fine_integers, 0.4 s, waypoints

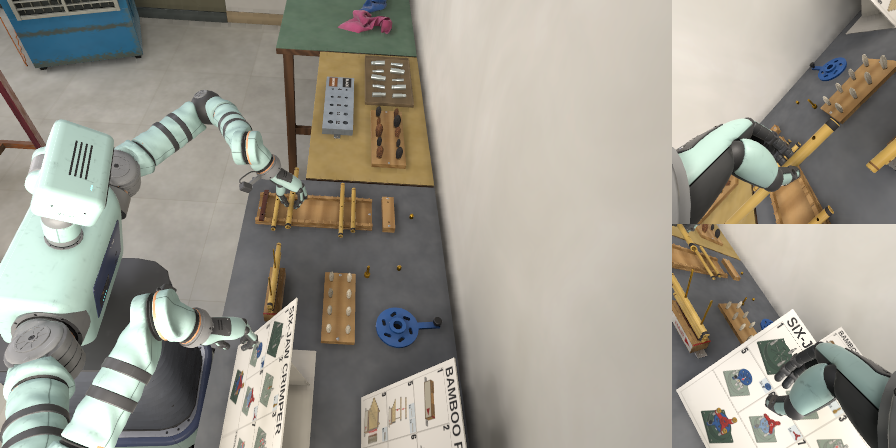R 448 -202 238, 0 0 -100, 98 19 0, 19, tips 12 24 104, 18 55 105, 3 56 105. L 542 208 177, -1 1 -100, -100 6 1, 8, tips 13 -30 104, 18 -50 105, 4 -51 105. Base. Camera 594 -561 1063, 6 62 -78, 100 -3 5
44848,-20212,23819,19999,24201,-50,1906,1224,2363,10415,1775,5497,10536,291,5562,10488,54241,20760,17660,21505,-22896,-169,828,1260,-2953,10391,1815,-4996,10496,374,-5086,10479,0,0,0

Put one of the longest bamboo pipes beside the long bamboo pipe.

44841,-20260,23816,19998,24207,-34,1926,1243,2392,10421,1772,5481,10533,294,5521,10483,52024,11546,19998,21470,-22887,-184,0,1405,-4368,9829,1688,-4032,10113,391,-4577,10264,-27,-3,-1
